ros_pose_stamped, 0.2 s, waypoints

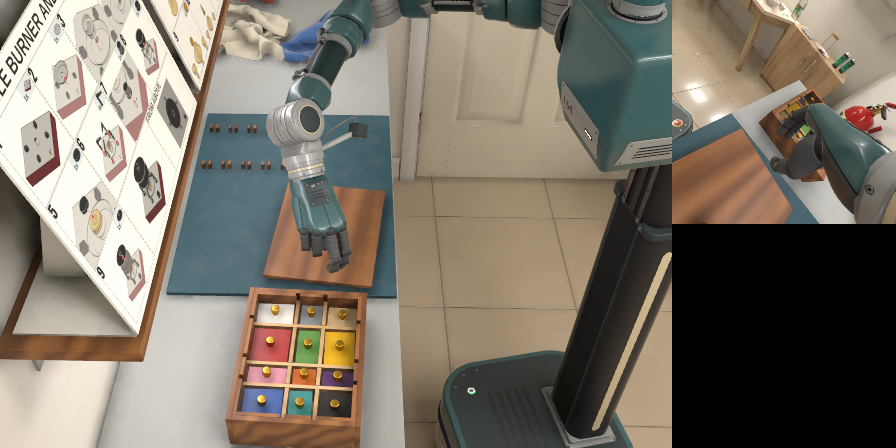R 491 7 99, -1 8 -100, -17 98 8, 37, tips 15 21 125, 24 72 125, 6 73 125, -9 40 65, -21 39 59. Base. Camera 647 893 1043, -13 -70 -70, -98 19 0
pose: {position: {x: 0.4909, y: 0.0074, z: 0.0987}, orientation: {x: 0.086, y: -0.995, z: -0.041, w: 0.001}}
gripper: {position: 0.0370}
thumb: {thumb_x: 0.0147, thumb_y: 0.0207, thumb_z: 0.1246}
index: {index_x: 0.0242, index_y: 0.0722, index_z: 0.1252}
middle: {middle_x: 0.0061, middle_y: 0.0731, middle_z: 0.1252}
ring: {ring_x: -0.0095, ring_y: 0.0397, ring_z: 0.0654}
little: {little_x: -0.0210, little_y: 0.0386, little_z: 0.0594}
base: {forward: 0.0000, left: 0.0000, turn_left: 0.000}

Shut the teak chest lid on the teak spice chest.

pose: {position: {x: 0.4836, y: -0.0469, z: 0.0951}, orientation: {x: 0.032, y: -0.999, z: -0.023, w: 0.000}}
gripper: {position: 0.0374}
thumb: {thumb_x: 0.0149, thumb_y: 0.0208, thumb_z: 0.1247}
index: {index_x: 0.0242, index_y: 0.0731, index_z: 0.1252}
middle: {middle_x: 0.0061, middle_y: 0.0740, middle_z: 0.1251}
ring: {ring_x: -0.0095, ring_y: 0.0398, ring_z: 0.0652}
little: {little_x: -0.0210, little_y: 0.0385, little_z: 0.0591}
